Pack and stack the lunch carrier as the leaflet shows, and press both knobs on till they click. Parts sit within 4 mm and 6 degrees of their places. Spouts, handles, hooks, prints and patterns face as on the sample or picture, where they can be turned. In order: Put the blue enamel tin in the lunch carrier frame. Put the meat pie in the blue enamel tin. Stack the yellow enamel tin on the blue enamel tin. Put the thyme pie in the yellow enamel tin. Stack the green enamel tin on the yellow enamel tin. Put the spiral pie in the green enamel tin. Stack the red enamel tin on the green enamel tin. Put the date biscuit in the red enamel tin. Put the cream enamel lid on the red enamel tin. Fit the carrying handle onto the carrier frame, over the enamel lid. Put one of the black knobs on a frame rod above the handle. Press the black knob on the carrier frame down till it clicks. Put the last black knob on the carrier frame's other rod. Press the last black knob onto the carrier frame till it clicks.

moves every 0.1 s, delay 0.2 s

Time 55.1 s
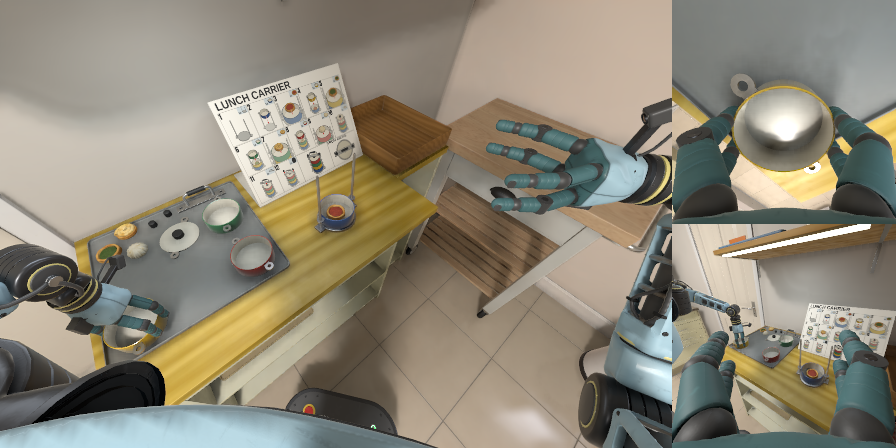C551 R557553319406507532532503595112t519434631i519566631m481566631r481434631e596603249 L395633292500600500600500500087t519551631i519448632m481447631r481552632e378546225

L517471511500491500500e498505503
L531464522500485500500e493508519
L542463530500480501500e488511534
L550463536500477500500
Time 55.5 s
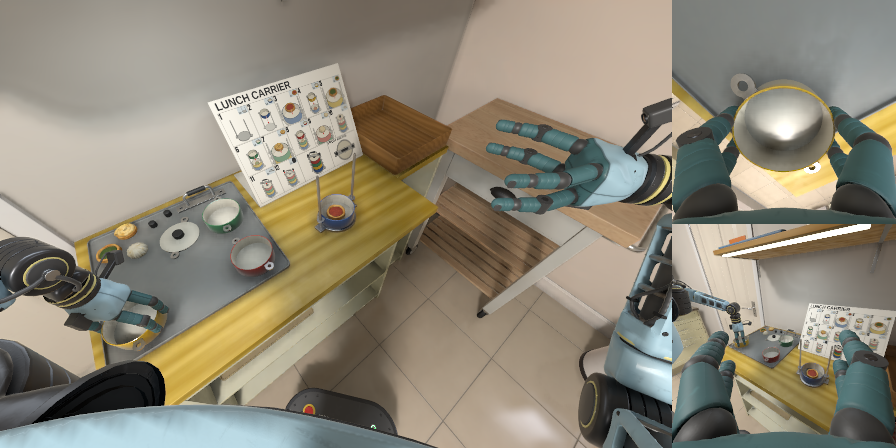C551 R557553319406507532532503595112t519434631i519566631m481566631r481434631e596603249 L397629293500600500600500503087t519551631i519448632m481447631r481552632e378546225

L553464539500475500500
L555464540500474500500
L556464540500473500500
L556463539500473500500
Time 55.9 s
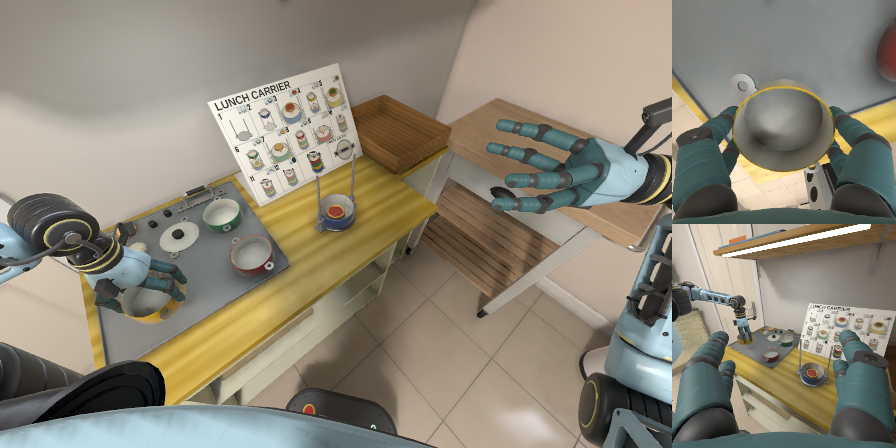C551 R557553319406507532532503595112t519434631i519566631m481566631r481434631e596603249 L410618304500600499597500525087t519551631i519448632m481447631r481552632e375549237

L557463539501473500500
L557463540501473500500
L557464540501473500500
L556464540501473499500
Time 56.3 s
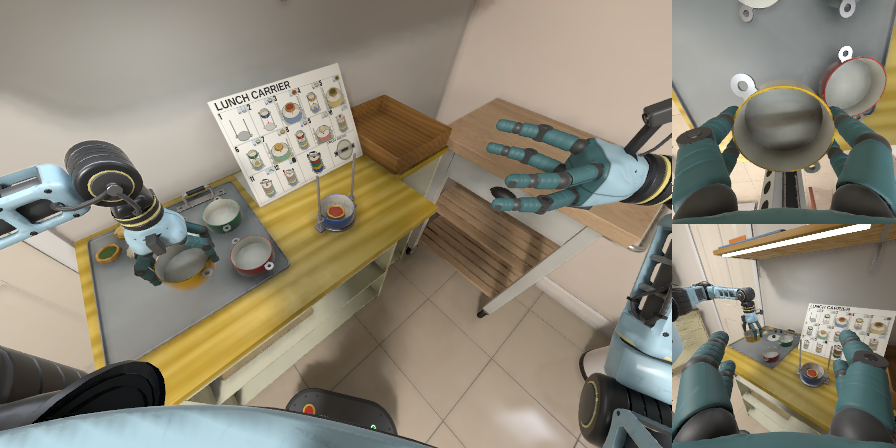C551 R557553319406507532532503595112t519434631i519566631m481566631r481434631e596603249 L427607316500600499586501550087t519551631i519448632m481447631r481552632e375551260

L556464539500473499500e537490568
L557464539501473499500
L557465539501473500500
L557467540501473500500
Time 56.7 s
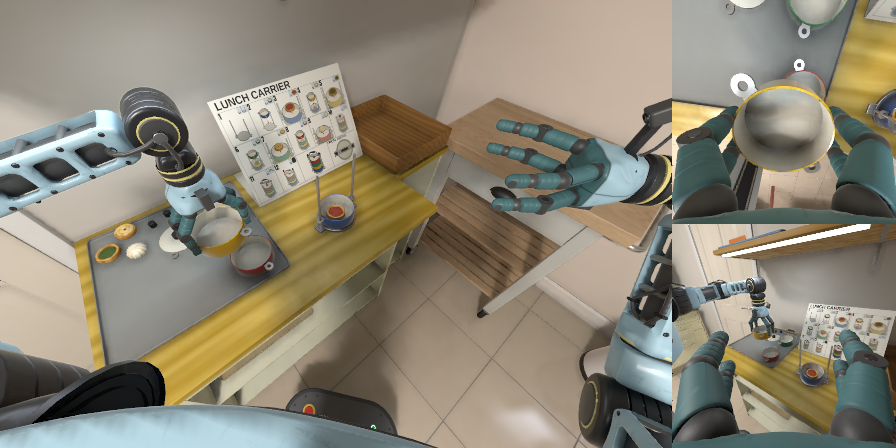C551 R557553319406507532532503595112t519434631i519566631m481566631r481434631e596603249 L444596328500600499569501573087t519551631i519448632m481447631r481552632e383550282

L557470540501473500500
L558474541501473500500
L559478541501473500500
L559482542501473500500
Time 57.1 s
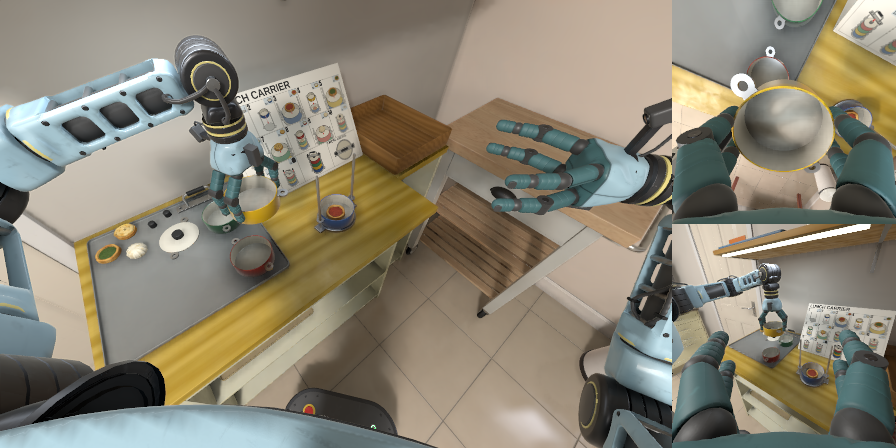C551 R557553319406507532532503595112t519434631i519566631m481566631r481434631e596603249 L461586340500600499546501589087t519551631i519448632m481447631r481552632e398546300

L560486543501473499500
L559492543501473499500
L558497542501474500500
L551503538502476500500
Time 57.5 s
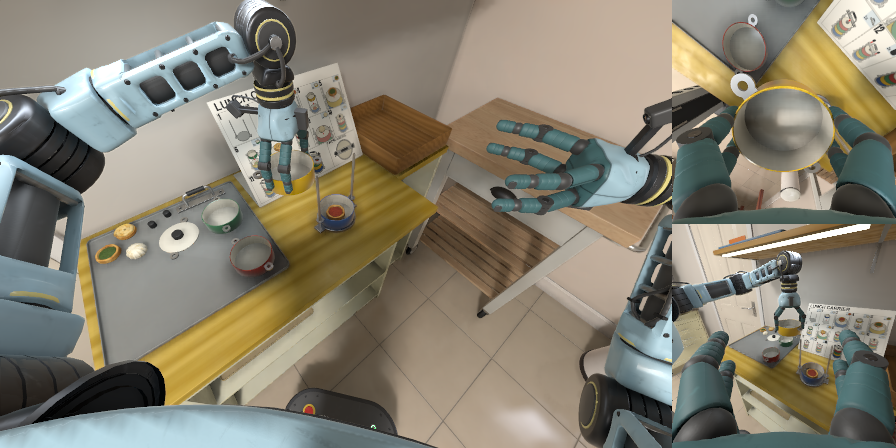C552 R557553319406507532532503595112t519434631i519566631m481566631r481434631e595603248 L478580353500600499519502598087t519551631i519448632m481447631r481552632e417542311

L544507532502480500500
L532508524502485500500
L521507516
L510505509
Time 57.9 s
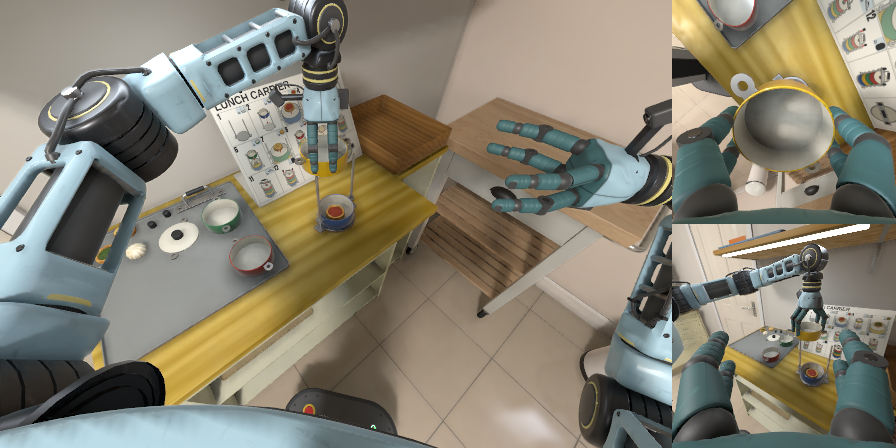C552 R557553318406507532532503595112t519434631i519566631m481566631r481434631e595603248 L495580365500600498494502600087t519551631i519448632m481447631r481552632e439540315

Lt499482500i501526500m501529500r501473500
hold
L499500500
hold
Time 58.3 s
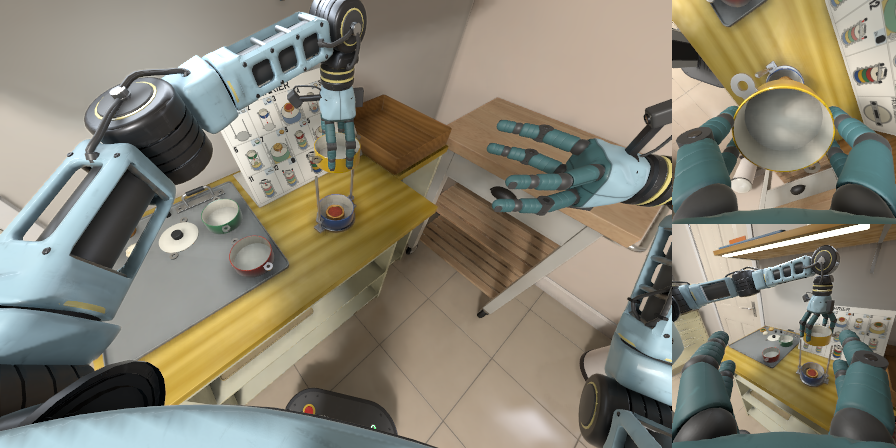C552 R557553318406507532532503595112t519434631i519566631m481566631r481434631e595603248 L501582369500600499486501599087t519551631i519448632m481447631r481552632e448540315

hold
L498503499
L497507498501500499500
L496516498i501526500m501529500r501473500
L496523498i501526500m501529500r501473500
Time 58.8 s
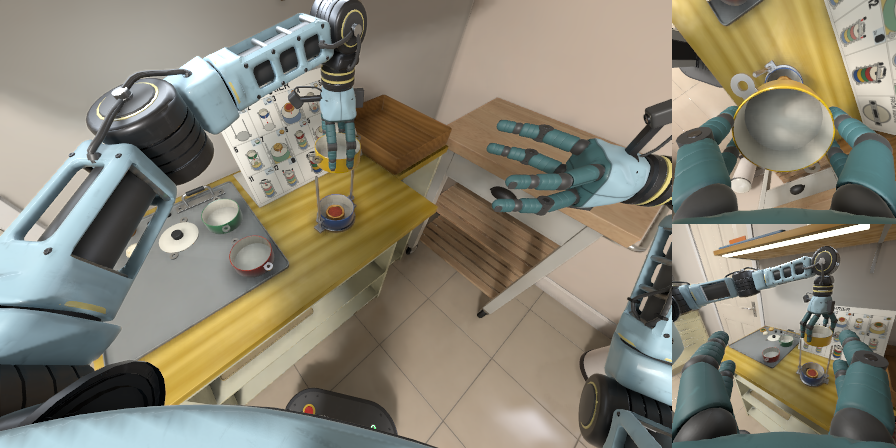C552 R557553318406507532532503595112t519434631i519566631m481566631r481434631e595603248 L501582370500600500486500599087t519551631i519448632m481447631r481552632e448540315

L496527498i501526500m501529500r501473500
L497527498i501526500m501529500r501473500
L498526498i501526500m501529500r501473500
L499527498i501526500m501529500r501473500
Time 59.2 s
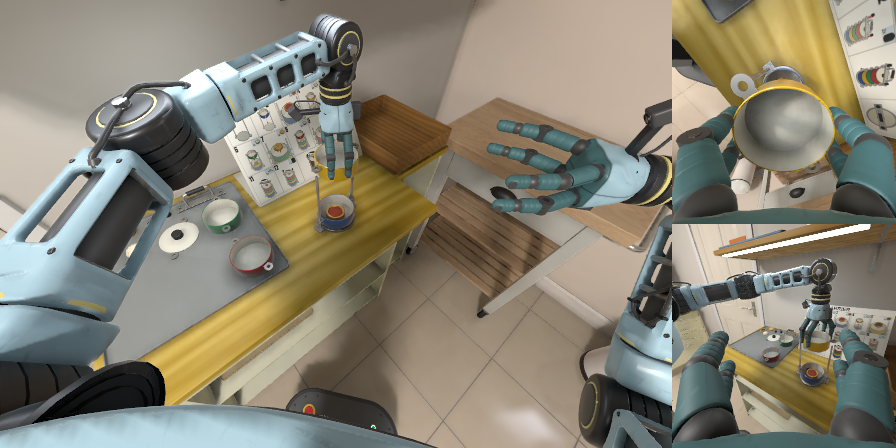C552 R557553318406507532532503595112t519434631i519566631m481566631r481434631e595603248 L500589369501600500486500599087t519551631i519448632m481447631r481552632e445543316

L499530499i501526500m501529500r501473500
L499535499i501526500m501529500r501473500
L499539499i501526500m501529500r501473500
L499542498t499482501i501526500m501529500r501473500
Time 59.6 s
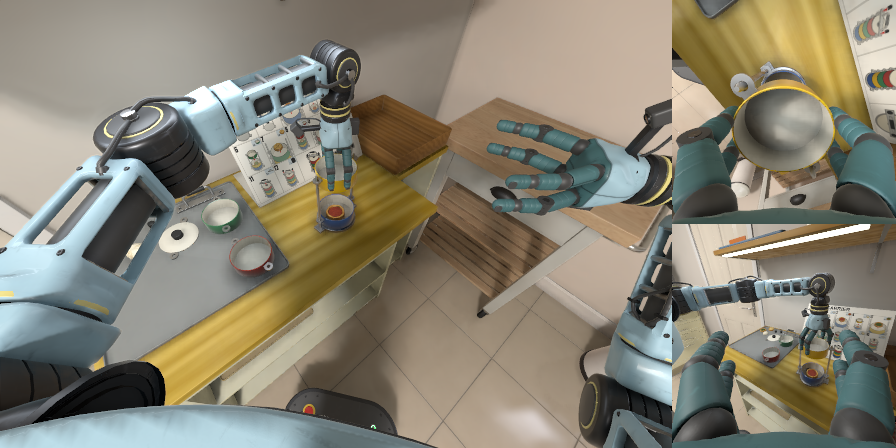C552 R557553318406507532532503595112t519434631i519566631m481566631r481434631e595603248 L500598369501600500486500599087t519551631i519448632m481447631r481552632e444547316

L499542498i501526500m501529500r501473500
L499542498i501526500m501529500r501473500
L499538498i501526500m501529500r501473500
L499534498i501526500m501529500r501473500
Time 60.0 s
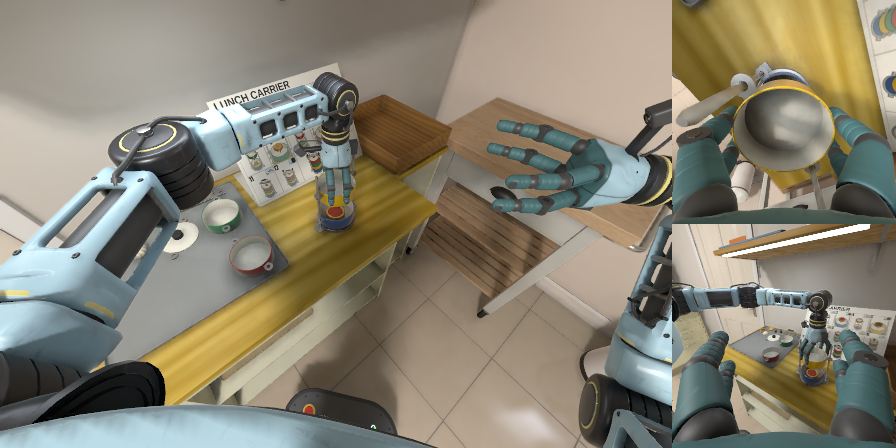C552 R557553318406507532532503595112t519434631i519566631m481566631r481434631e595603248 L500611369500600500486500599087t519551631i519448632m481447631r481552632e444553316

L499525498i501525500m501529500r501473500
L499517499t499486501i501519501m501522501r501479501
L499509499t500495501i500506501m500507501r500493501
Lt500501500i500499500m500499500r500501500
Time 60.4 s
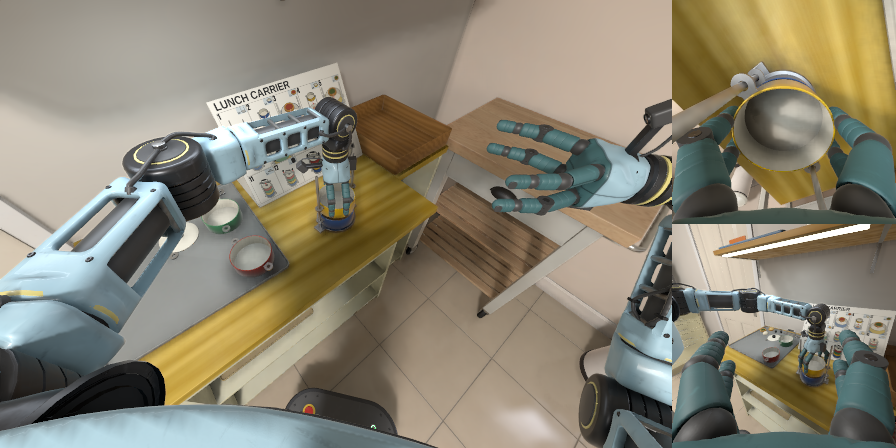C552 R557553318406507532532503595112t519434631i519566631m481566631r481434631e595603248 L500621369501600500486500599088t519551631i519448632m481447631r481552632e444558316

Lt500503500i500497500m500497500r500503500
Lt500505500i500496500m500496500r500505500
Lt500508500i500493500m500494500r500507500
Lt500506500i500495500m500497500r500504500
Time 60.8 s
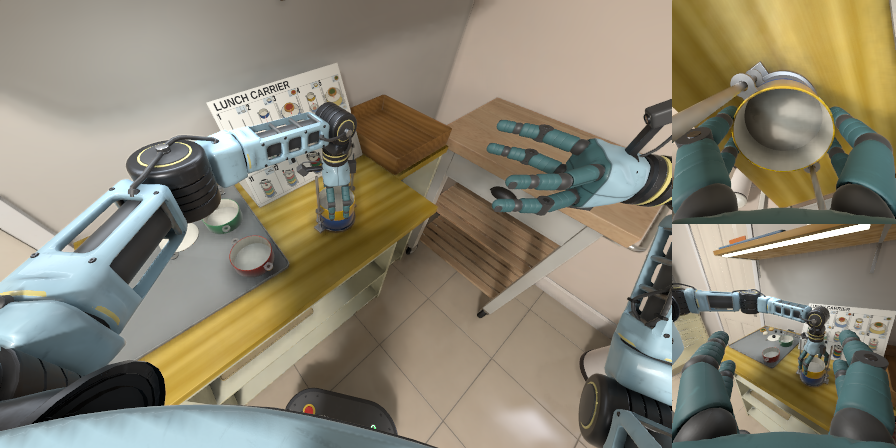C552 R557553318406507532532503595112t519434631i519566631m481566631r481434631e595603248 L500623369501600500486500599093t519554631i519445632m481444631r481555631e445559316

Lt500502500i500499500
hold
Li500501499
hold
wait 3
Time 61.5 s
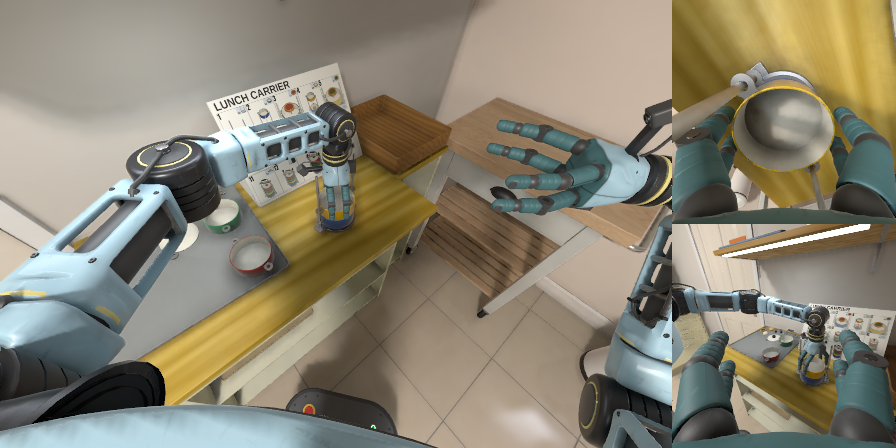C552 R557553318406507532532503595112t519434631i519566631m481566631r481434631e595603248 L500622369501600500486500599103t519560631i519441631m481440631r481560631e445559316

L498499498
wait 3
L499500499
hold
hold
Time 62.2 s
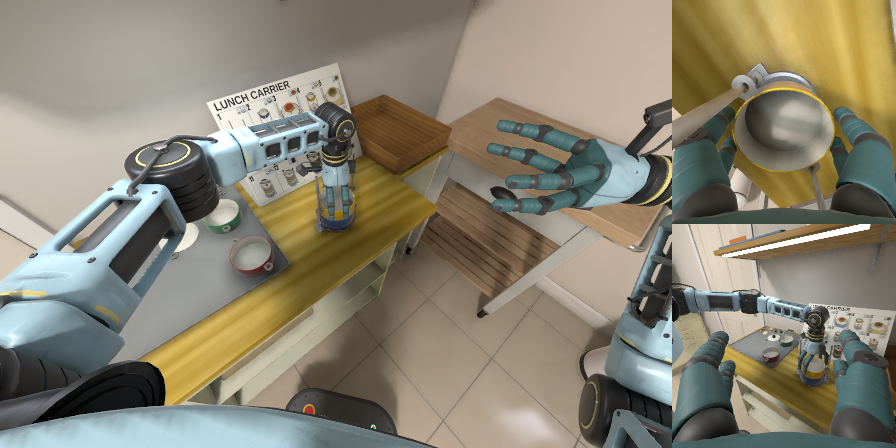C552 R557553318406507532532503595112t519434631i519566631m481566631r481434631e595603248 L500622369501600500486500599103t519560631i519441631m481440631r481560631e444559316

L499495499
L499489499
L499477499
L499464499t499494500i500507500m500506500r500495500
L499447499t499488500i500513500m500512500r500489500
L498435499t500488500i500513500m500512500r500489500
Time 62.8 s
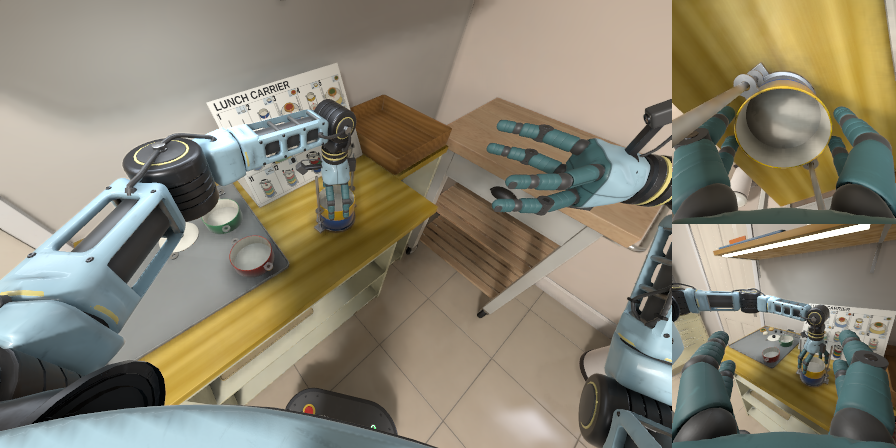C552 R557553318406507532532503595112t519434631i519566631m481566631r481434631e595603248 L500620369501600500486500599103t519560631i519441631m481440631r481560631e444558316

L497427498t500488500i500513500m500512500r500490499
L494426497t500488500i500513500m500512500r500489499
L485434495500499500500t500488500i500512500m500512500r500489500
L474445493500498500500t500495500i500505500m500511500r500488500
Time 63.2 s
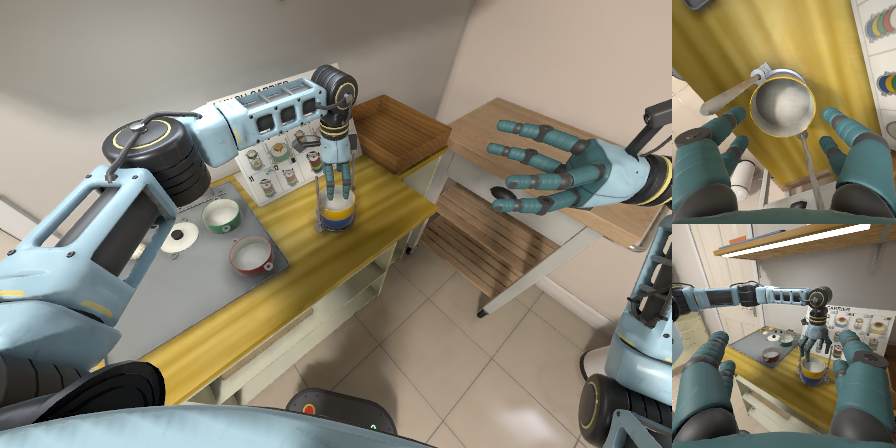C552 R557553318406507532532503595112t519434631i519566631m481566631r481434631e595603248 L500603369501600501486500599076t519546631i519454631m481452631r481549631e443550316

L458462489500496500500t500495500i500505500m500505500r500495500e463482496
L444476486499494500500m500504500r500495500
L432490484499493500500t500497500i500505500m500504500r500496500
L426500482499493500500t500491498i500513498m500514498r500486498
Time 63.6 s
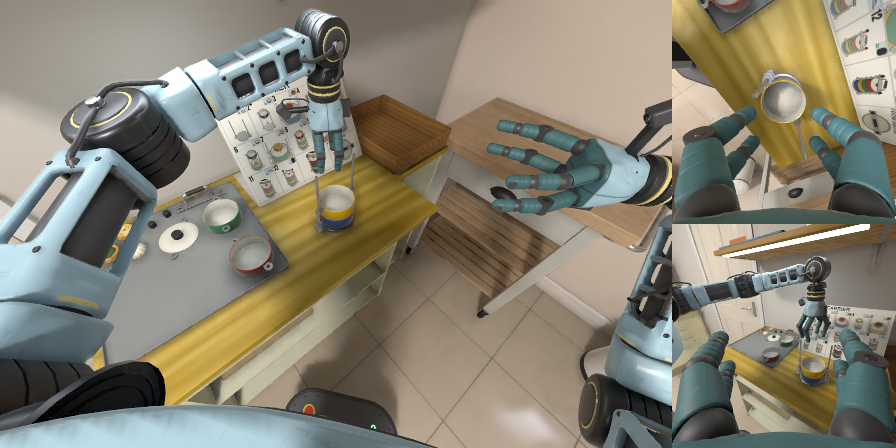C551 R557553318406507532532503595112t519434631i519566631m481566631r481434631e595603248 L494585368501600501484499599056t518536631i519464631m481465631r481537631e437542316

L423507481499492501500t500499500i500501500m500501500r500498500
L423512481499492501500t500502500i500497500
L423516481499492501500
L424519481499492500500m500497500
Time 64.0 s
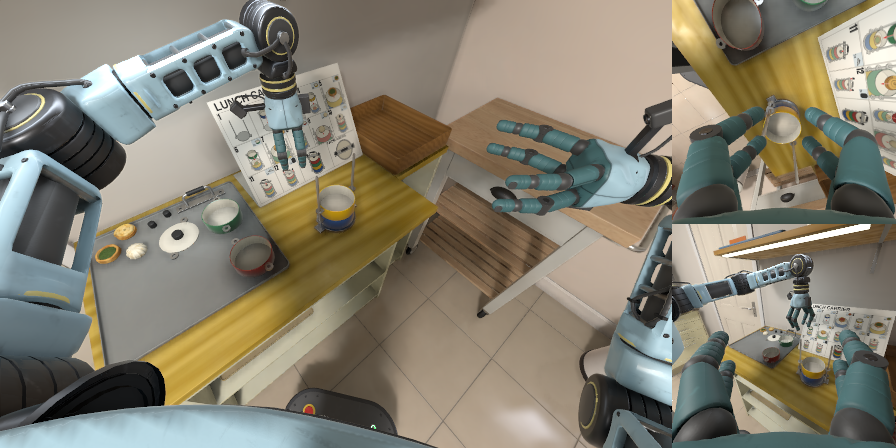C552 R557553318406507532532503595112t519434631i519566631m481566631r481434631e595603248 L473583364501600501477499597041t518529630i519472630m481472630r481529630e418542311

L424523481499492500500
L425525481499492500500
L426527481499493501500
L426528481499493501500
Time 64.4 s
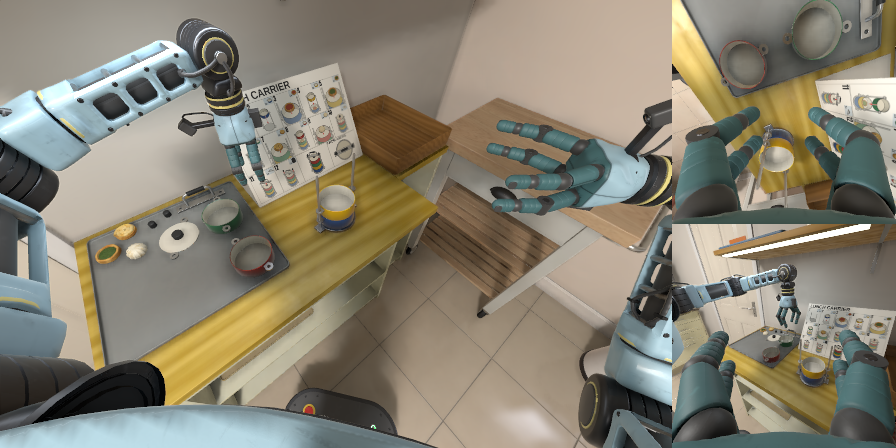C551 R557553318406507532532503595112t519434631i519566631m481566631r481434631e595603249 L451588359501600501469500595050t518533631i519467631m481467631r481533631e400546301

L427528481499493501500
L427528481500492501500
L427528482500492501500
L427528482500492501500
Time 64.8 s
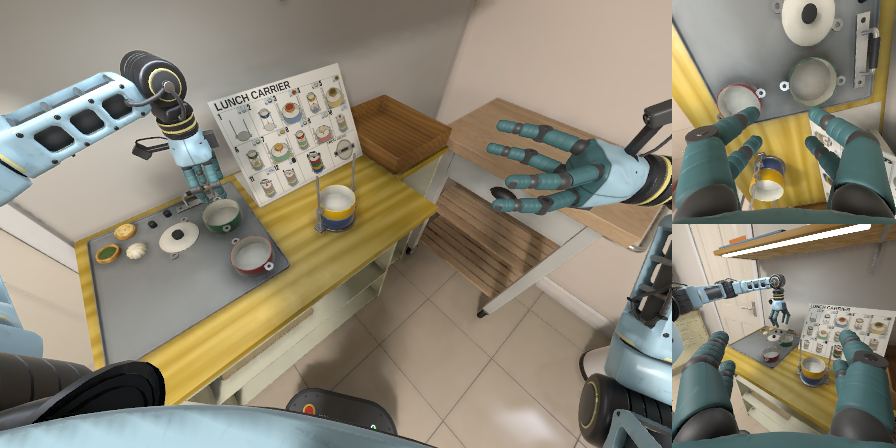C551 R557553319406507532532503595112t519434631i519566631m481566631r481434631e596603249 L428597354501600500462500592050t518533631i519467631m481467631r481533631e387549289

L427528481500492501500
L427527481500492501500
L427527481500492501500
L427527482500492501500
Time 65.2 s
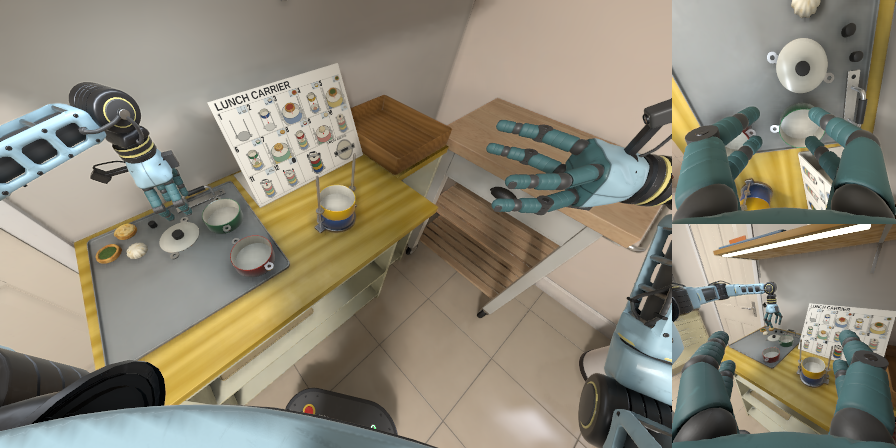C551 R557553319406507532532503595112t519434631i519566631m481566631r481434631e596603249 L409604350501600500455500589050t518533631i519467631m481467631r481533631e380551277

L427527482500492501500
L427528482500492501500
L428528482500493501500
L431528482500493501500
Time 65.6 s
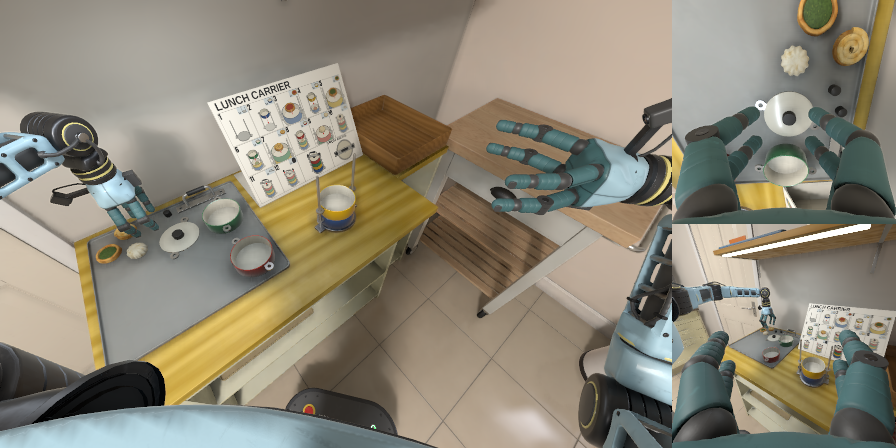C551 R557553319406507532532503595112t519434631i519566631m481566631r481434631e596603249 L384614344501600500447500585050t518533631i519467631m481467631r481533631e377552268

L439529484500493501500
L450529487500494501500
L465524491
L478518494
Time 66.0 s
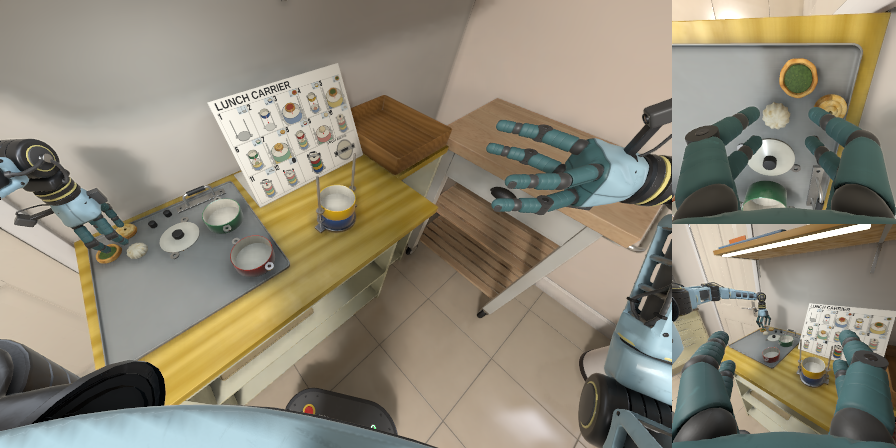C551 R557553319406507532532503595112t519434631i519566631m481566631r481434631e596603249 L363623339501600499441501581050t518533631i519467631m481467631r481533631e376552266

L489511496
hold
hold
hold
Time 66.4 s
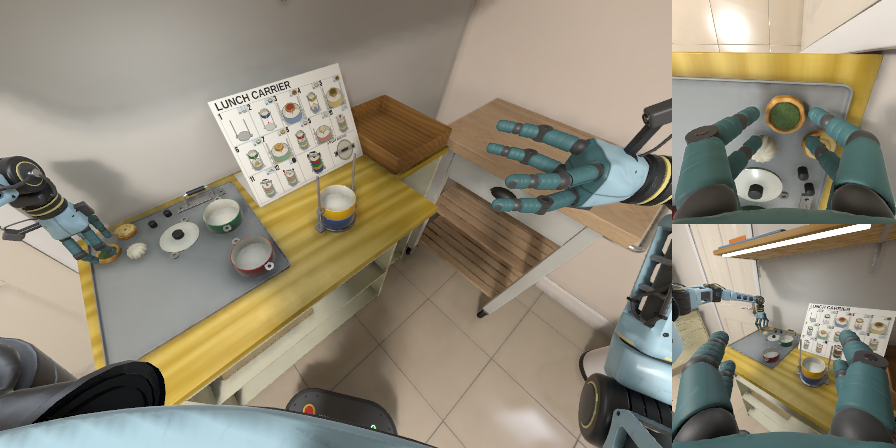C551 R557553319406507532532503595112t519434631i519566631m481566631r481434631e596603249 L354630337501600499438501579050t518533631i519467631m481467631r481533631e377553268

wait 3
L503499500
hold
hold
L502499499
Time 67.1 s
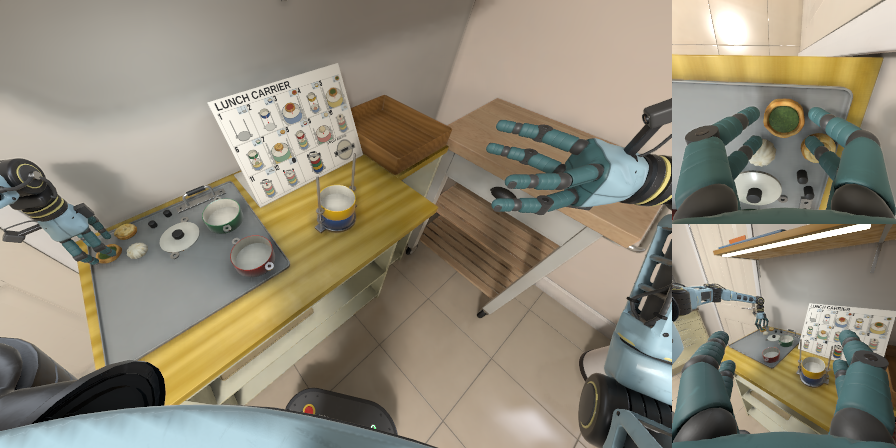C551 R557553319406507532532503595112t519434631i519566631m481566631r481434631e596603249 L353630337500600499438501578050t518533631i519467631m481467631r481533631e377553268

hold
hold
L500502498
L500505498
L499510497501500500500
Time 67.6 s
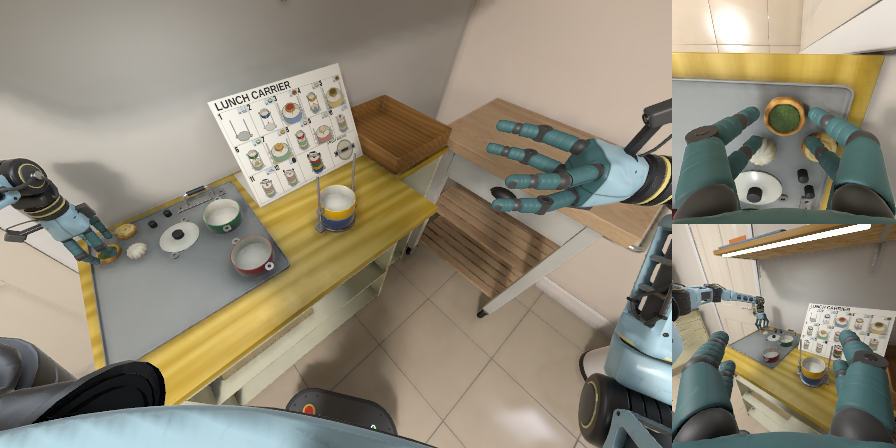C551 R557553319406507532532503595112t519434631i519566631m481566631r481434631e596603249 L354630337500600499438501578050t518533631i519467631m481467631r481533631e377553268

L499513497
L500512497
L500509498
hold
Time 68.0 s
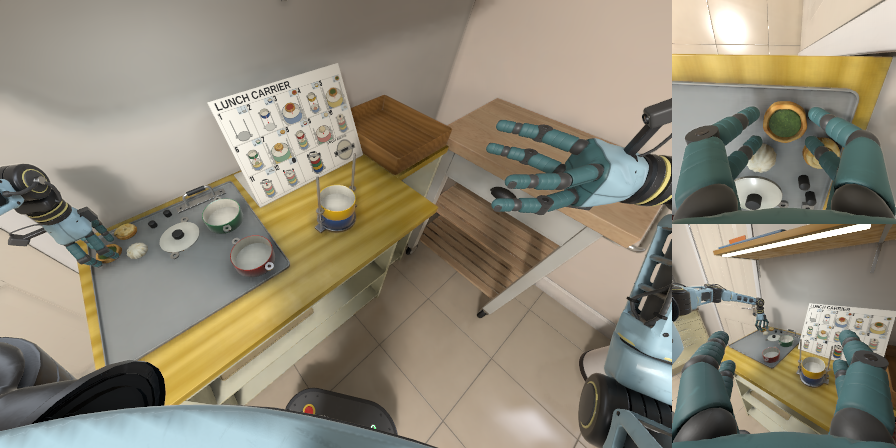C551 R557553319406507532532503595112t519434631i519566631m481566631r481434631e596603249 L353634337500600500438500579050t518533631i519467631m481467631r481533631e377553268

hold
hold
Lt500495500i500505500m500505500r500495500
L501499499
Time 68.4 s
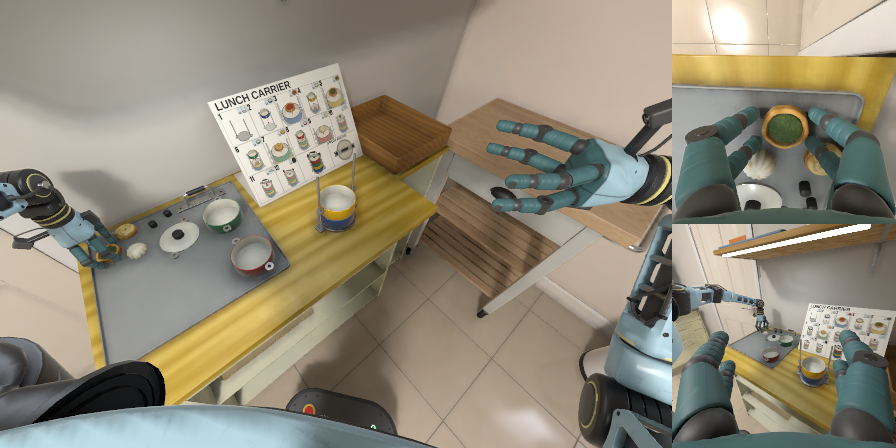C551 R557553319406507532532503595112t519434631i519566631m481566631r481434631e596603249 L353635337500600500438500578050t518533631i519467631m481467631r481533631e377554268

Lt500495500m500505500r500495500
Lt500495500i500505500m500505500r500495500
Lt500495500m500501500r500499500
Lt500501500i500504500
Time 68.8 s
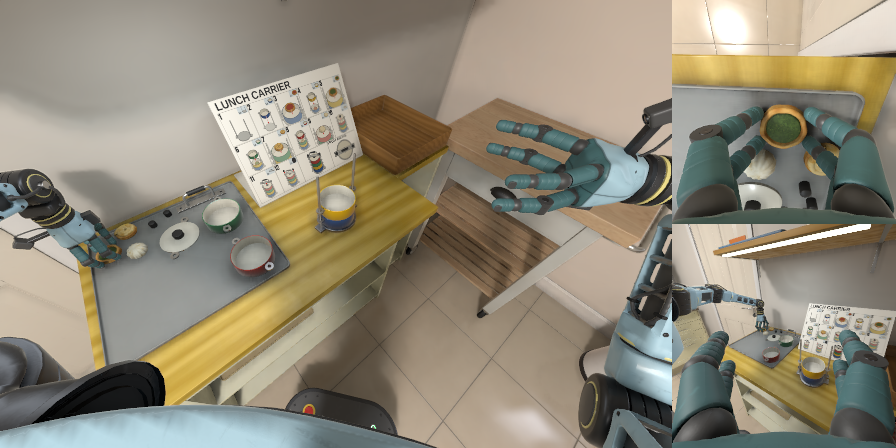C551 R557553319406507532532503595112t519434631i519566631m481566631r481434631e596603249 L353635337500600500438500578041t518528631i519471631m481471631r481529631e377554269

Lt500499500i500502500m500504499r500496499
Lt500496499i500505499m500508498r500492498
Lt500496499i500503499m500506499r500494499
Li500504499
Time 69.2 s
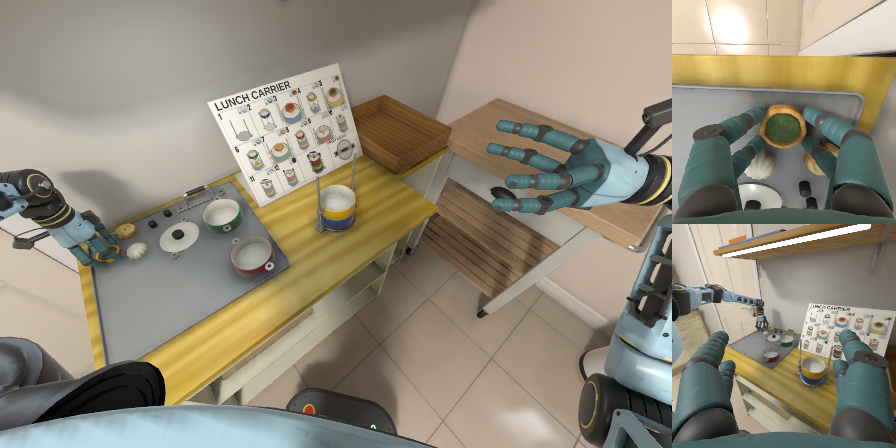C551 R557553319406507532532503595112t519434631i519566631m481566631r481434631e596603249 L353635337500600500438500578038t518527631i519473631m481472631r481528631e377554269

hold
hold
L501495499
L501490499
L503480500
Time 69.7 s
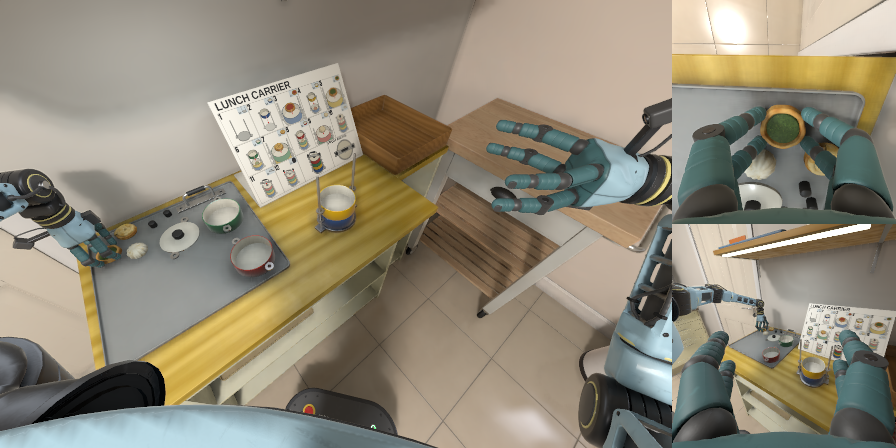C551 R557553319406507532532503595112t519434631i519566631m481566631r481434631e596603249 L353636337500600500438500578035t518525631i519474631m481472631r481526631e377554269

L508470501500499500500
L519461503500497500500
L530457505500496500500
L545459509500494500500i500504499m500505499r500495499
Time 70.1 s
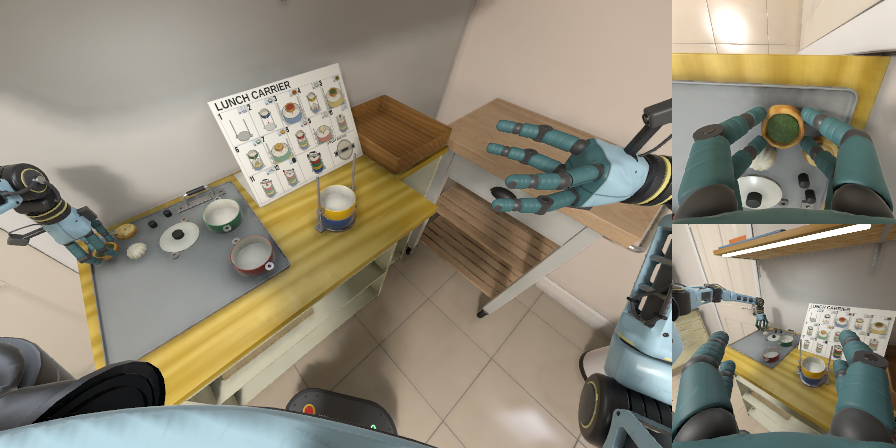C551 R557553319406507532532503595112t519434631i519566631m481566631r481434631e596603249 L354631337500600500438500578035t518525630i519474631m481473631r481526631e377553267

L557464512500492500500t500498500
L566468514500491500500
L570471515500490500500
L573472515500490499500
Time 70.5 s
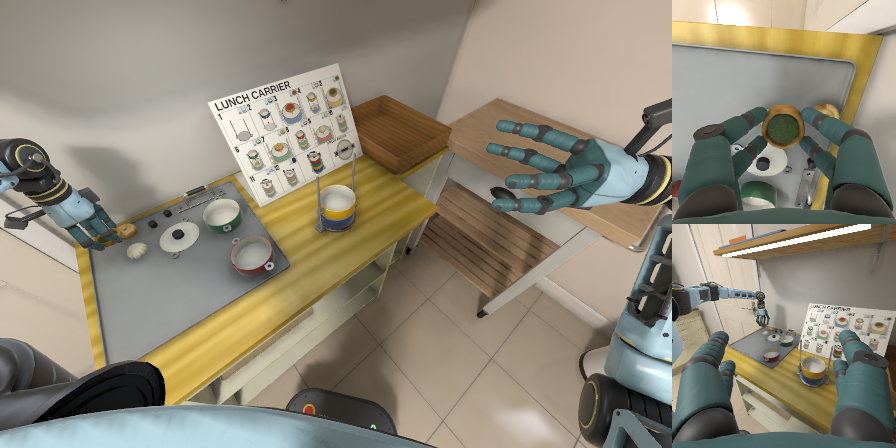C551 R557553319406507532532503595112t519434631i519566631m481566631r481434631e596603249 L365619340500600500434500575034t518525630i519475630m481473631r481526631e376551264

L573473515500490499500
L574473515499490499500
L574473515499490499500
L573472515500490499500
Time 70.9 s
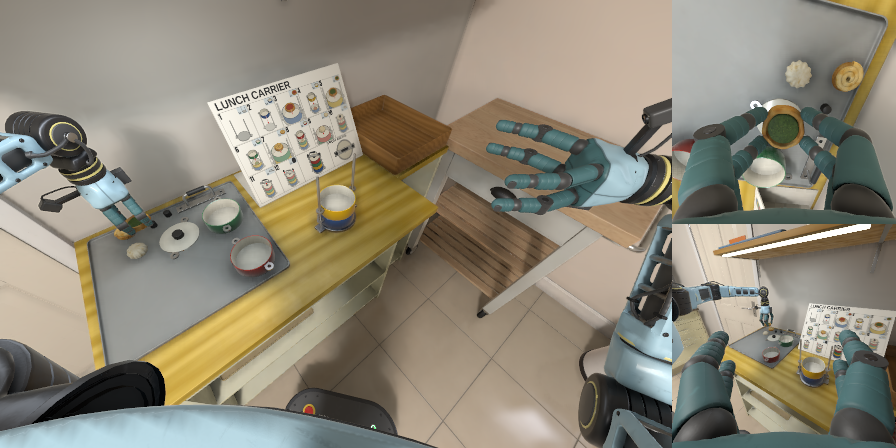C551 R557553319406507532532503595112t519434631i519566631m481566631r481434631e596603249 L386611344500600501426499568033t518525631i519475630m481474631r481526631e377551268

L573473515500490500500e517500539
L573473515500490500500i500502500e520498541
L573473515500490500500e524497543
L573473515500490499500e528496544
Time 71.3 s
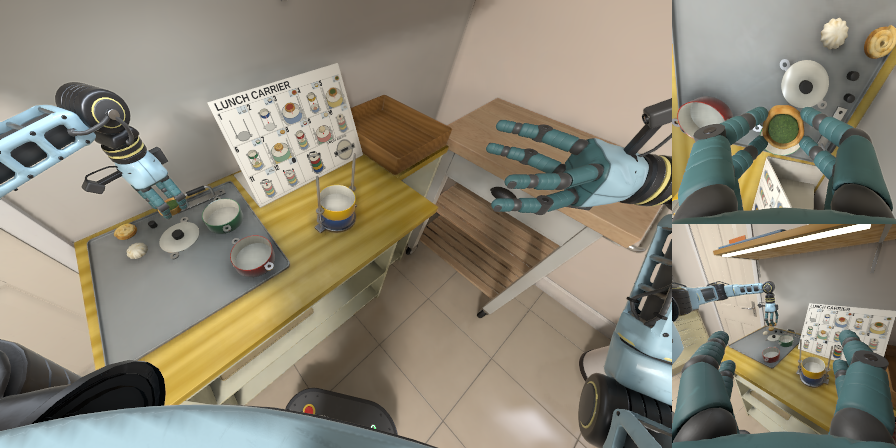C551 R557553319406507532532503595112t519434631i519566631m481566631r481434631e596603249 L408603349500600500420500559033t518525631i519476630m481474631r481525631e380552277

L572472515500491499500e534495545
L572472515500491499500e537493543
L572473515500491500500
L573475515500490500500
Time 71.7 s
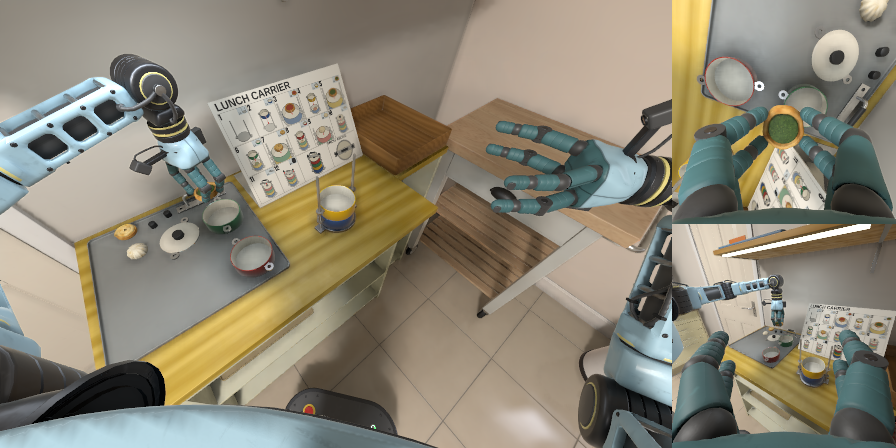C551 R557553319406507532532503595112t519434631i519566631m481566631r481434631e596603248 L430595354500600500414500551032t518524631i519476630m481474631r481525631e388551290

L573477515500490500500
L574480515500490499500
L574483515501490499500
L575487515501490499500i500502499
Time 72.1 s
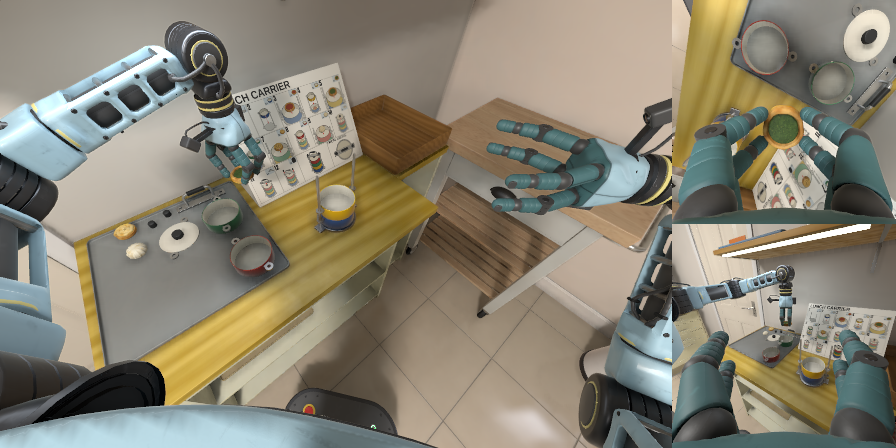C551 R557553319406507532532503595112t519434631i519566631m481566631r481434631e596603249 L451587359499600499409500542032t518524631i519476630m481474631r481525631e402548303

L575489515501490500500
L574494515501490500500
L572498514501491500500i500502500
L564503513501491499500
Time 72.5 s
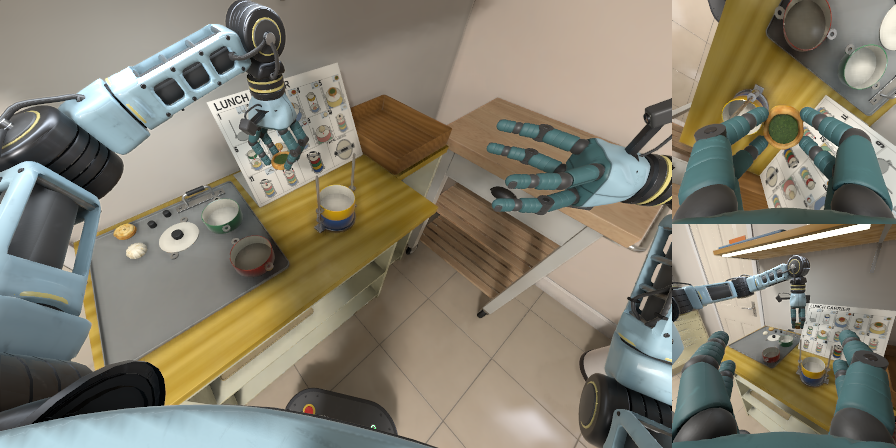C550 R556551318406507533533503594112t519434631i519566631m481566631r481434631e594602248 L473581364500600499405500532032t518524631i519476630m481474631r481525631e419544313

L554507511501493499500
L540508508501495499500
L527507505
L515504503
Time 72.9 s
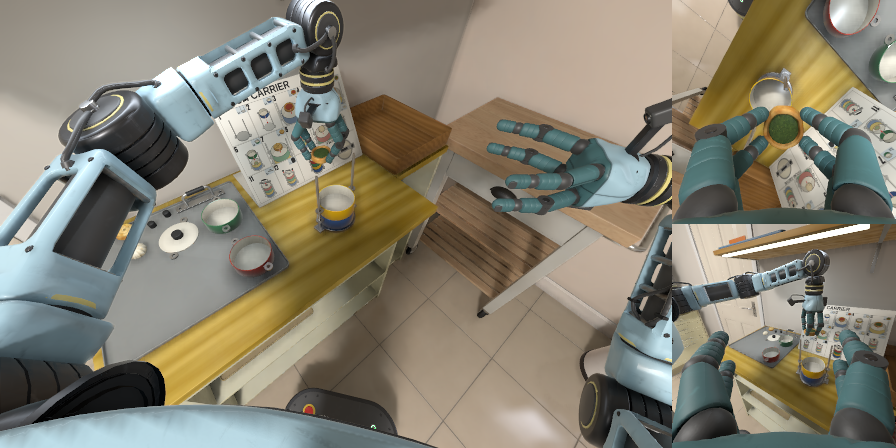C550 R556551318406507533533503594112t519434631i519566631m481566631r481434631e594602248 L493581368500600499403500523032t518524631i519477630m481474631r481525631e439542316

L506502501501499500500i500501500m500503500r500497500
hold
hold
Lr500497499
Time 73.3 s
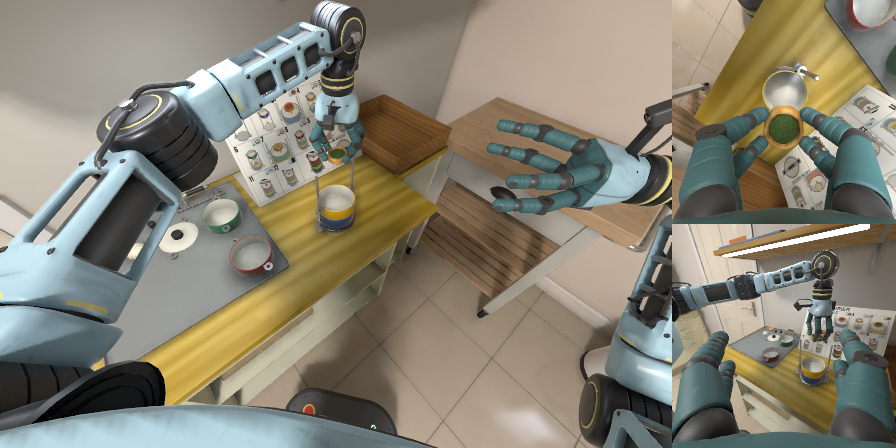C550 R556551318406507533533503594112t519434631i519566631m481566631r481434631e594602248 L501583369500600499402500521031t518524631i519477630m481474631r481525631e447542316

hold
hold
Lm500503499
hold
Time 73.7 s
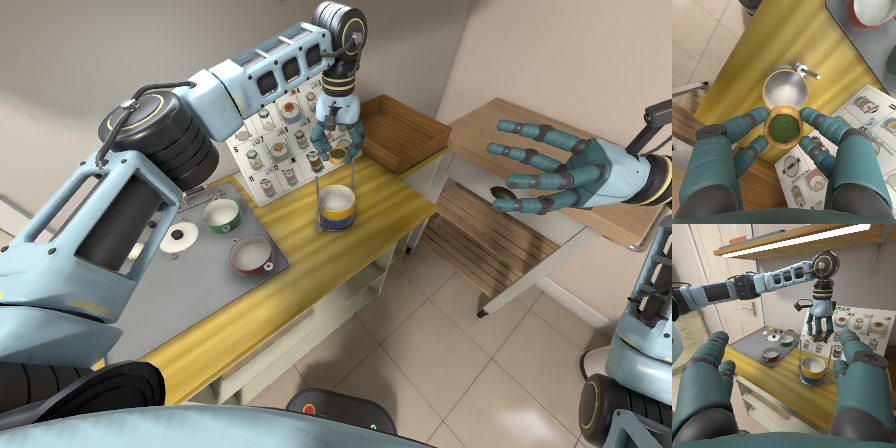C550 R556551318406507533533503594112t519434631i519566631m481566631r481434631e594602248 L501583370500600500402500520032t518524631i519477631m481474631r481525631e447542316

L497500498
hold
hold
L498499499
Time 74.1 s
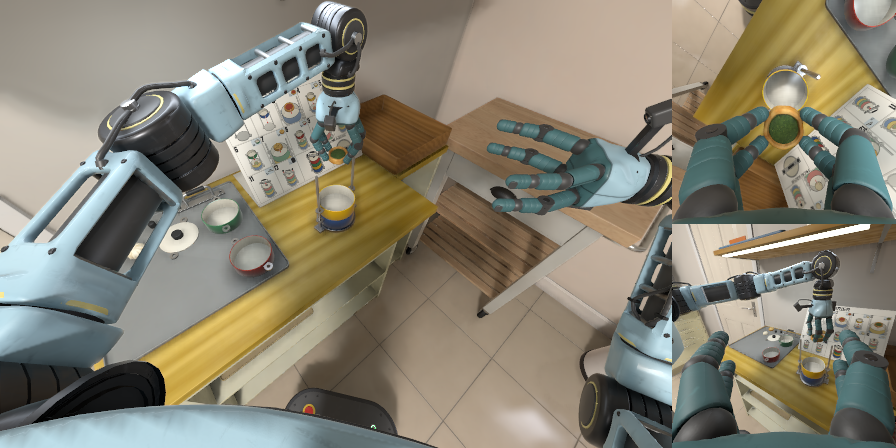C550 R556551318406507533533503594112t519434631i519566631m481566631r481434631e594602248 L501583370500600500402500521031t518524631i519477631m481474631r481525631e447542316

L498499499
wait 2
L498503498
L498509498
L497522497
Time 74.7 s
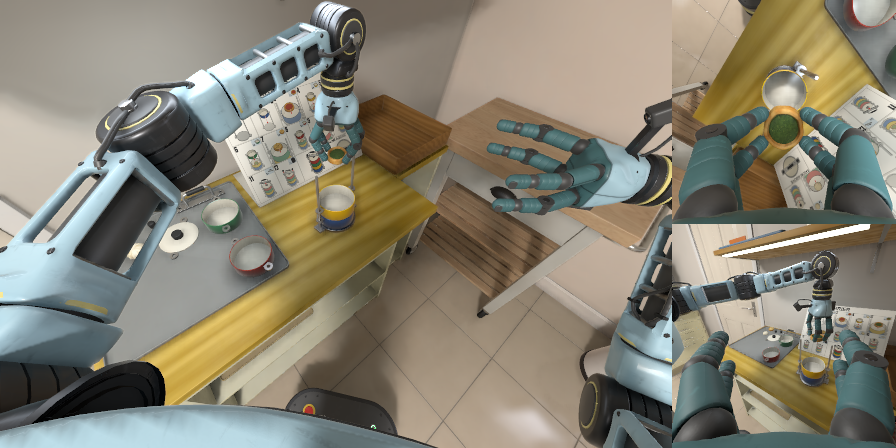C550 R556551318406507533533503594112t519434631i519566631m481566631r481434631e594602248 L500583370500600500402500521031t518524631i519477631m481474631r481525631e447542316

L497535497
L497548497500500499500
L498556498
L498560498
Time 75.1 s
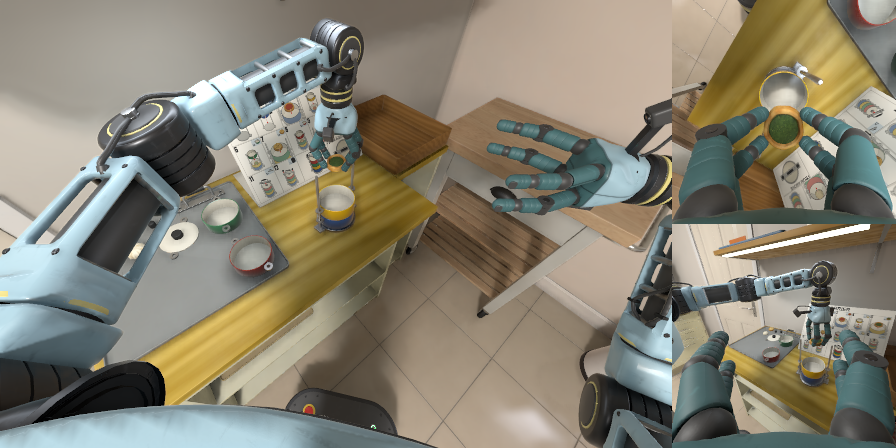C551 R557553318406507532532503595112t519434631i519566631m481566631r481434631e595603249 L500591369500600500402500520031t518524631i519477631m481474631r481525631e446546316

L499560498
L499556498
L499548498i500502499r500496499
L499536498
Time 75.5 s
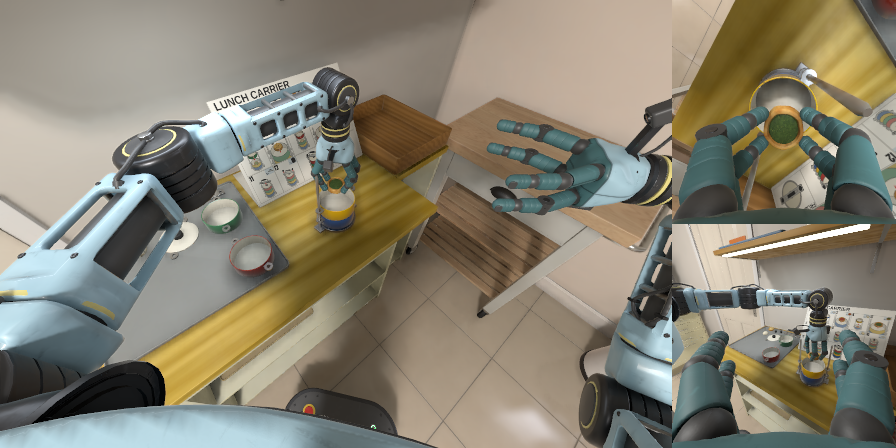C550 R556551318406507533533503594112t519434631i519566631m481566631r481434631e594602248 L500605369500600500402500520031t518524631i519477631m481474631r481525631e443553317

L499524498m500503499
L499513499t500501500i500499500m500502500r500498500
L499505499t500503500i500496501m500499500r500501500
L499500499t500505500i500495501m500497500r500504500
